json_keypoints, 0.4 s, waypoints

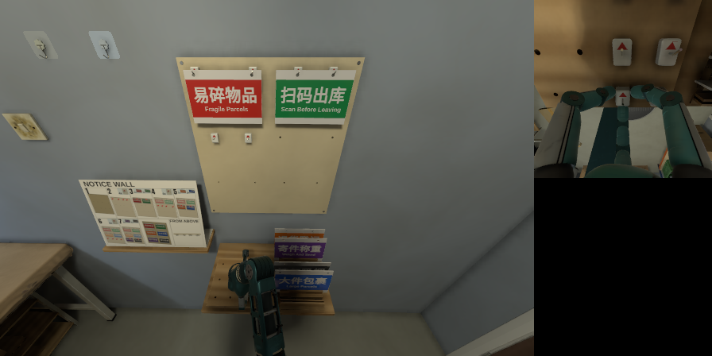R -23 407 18, 0 0 -100, 82 -57 0, 27, tips 0 -22 152, 19 11 152, -19 11 152. Base. Head 86 33. Camera 36 89 734, 6 84 -54, 100 -7 0
{"arm": {"points": [-22.7, 407.0, 138.2, -42.1, 420.3, 18.2, -3.4, 393.1, 18.2], "thumb": [0.0, -21.7, 152.3], "index": [19.1, 11.0, 152.0], "middle": [-19.2, 11.1, 152.5]}, "base": [0.0, 0.0, 0.000], "head": [1.501, 0.576]}

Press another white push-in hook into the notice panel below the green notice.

{"arm": {"points": [-22.6, 407.1, 138.3, -30.8, 412.6, 18.3, -14.5, 401.1, 18.3], "thumb": [0.0, -3.6, 143.6], "index": [-2.3, -1.5, 140.0], "middle": [3.4, -2.0, 139.3]}, "base": [-0.1, 0.0, 0.000]}
